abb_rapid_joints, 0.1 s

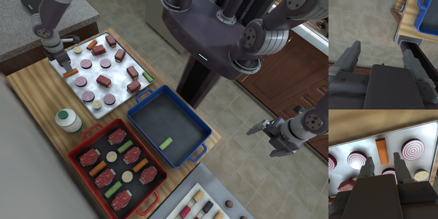R joints 21 70 15 52 0 44 -18, 545 -372 62, -1 0 -100, -4 -100 0, 44. L joints 59 13 22 120 0 24 -58, 216 445 231, 0 0 -100, 1 -100 0, 94. Torso joints 861. Base. Camera 638 256 774, -38 -21 -90, -72 67 15
T_ROB_R: MoveAbsJ [20.8,69.5,15.0,52.4,0.0,43.7,-18.5], vmax, fine, tool0;
T_ROB_R: g_MoveTo 44.1;
T_ROB_L: MoveAbsJ [58.8,13.2,22.4,120.3,-0.2,24.2,-57.9], vmax, fine, tool0;
T_ROB_L: g_MoveTo 94.0;
Set_torso [861.1];
Set_base [0.0,0.0,0.0];

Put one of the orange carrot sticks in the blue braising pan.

T_ROB_R: MoveAbsJ [20.6,70.1,15.0,52.1,0.0,43.3,-18.3], vmax, fine, tool0;
Set_base [0.1,0.0,0.0];
